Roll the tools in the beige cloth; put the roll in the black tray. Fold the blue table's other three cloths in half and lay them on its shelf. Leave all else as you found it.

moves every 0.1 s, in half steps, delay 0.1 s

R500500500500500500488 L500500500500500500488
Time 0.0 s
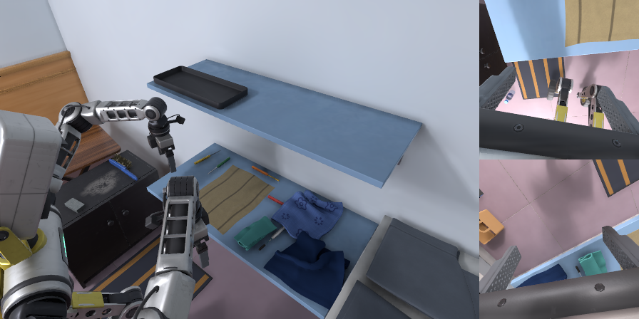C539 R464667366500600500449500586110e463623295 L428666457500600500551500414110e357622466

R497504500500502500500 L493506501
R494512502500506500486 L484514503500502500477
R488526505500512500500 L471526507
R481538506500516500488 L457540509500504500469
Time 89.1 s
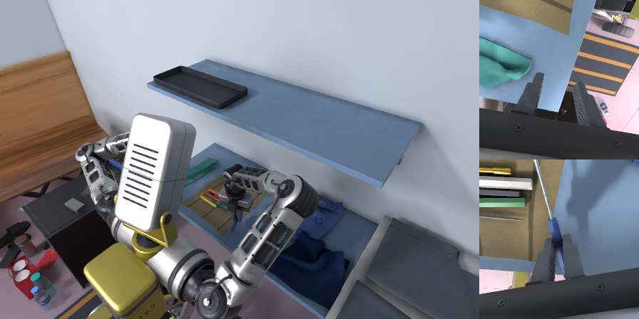C539 R490710425501600500594500467012e528625371 L422694463500600500438500422041e355664466

R484498522500462500500e494514521
R483498520500464500500e493514519
R485498519500464500500e493514519
R486498520500464500500e493514519
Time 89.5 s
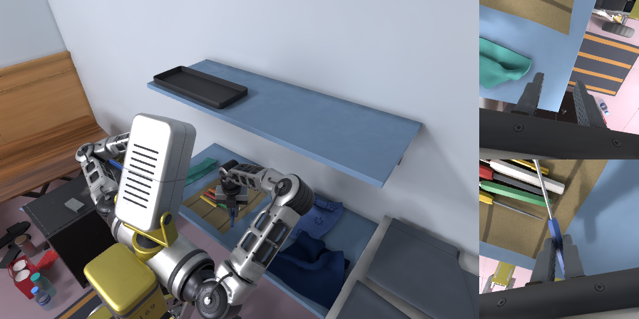C539 R487709430501600500600499495012e527628376 L422694463500600500438500422041e355664466

R486500520500466503500e493512519
R487500519500468500500e492512518
R487500519500470500500e492514518
R486502520500468500500
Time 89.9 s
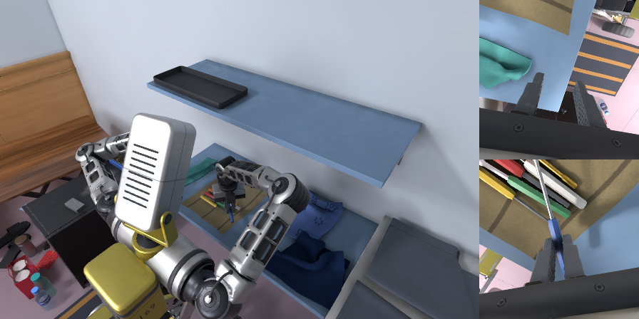C539 R484709434500600500598500521012e526631380 L422694463500600500438500422041e355664466

R484502522500464500500
R484502522500464500500
R484502522500464500500
R484502522501464501500
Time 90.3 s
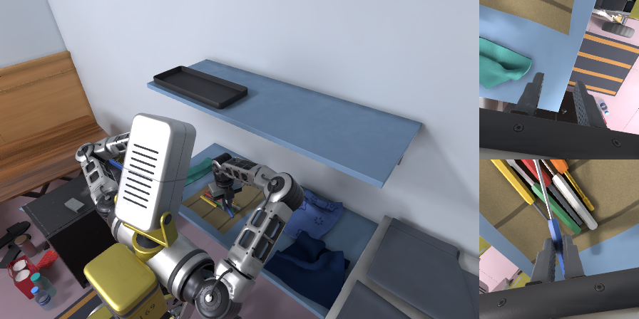C539 R480709439500600499589500547012e523634384 L422694463500600500438500422041e355664466

R486502520501466501500
R487504519500468500500
R486504518500472500500
R489504515500478500500
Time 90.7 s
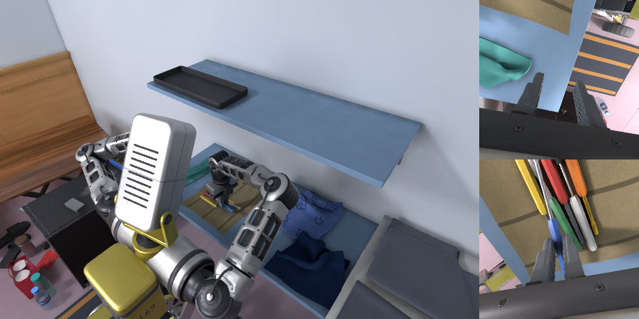C539 R477710444500600499573500568012e521638388 L422694463500600500438500422041e355664466

R492506512500482500500
R494508508500490500500
R497510505500496500500
R497518503
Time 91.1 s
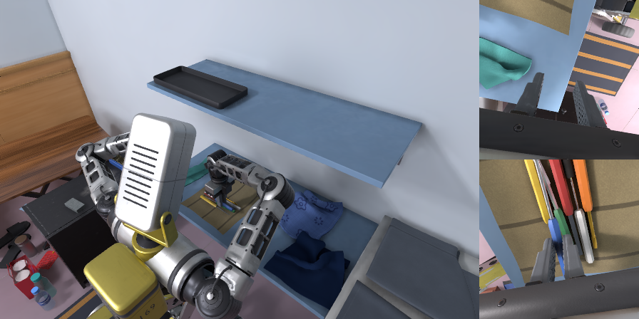C539 R475711446500600499566501576012e519640391 L422694463500600500438500422041e355664466

R497522503
R497514500
hold
hold
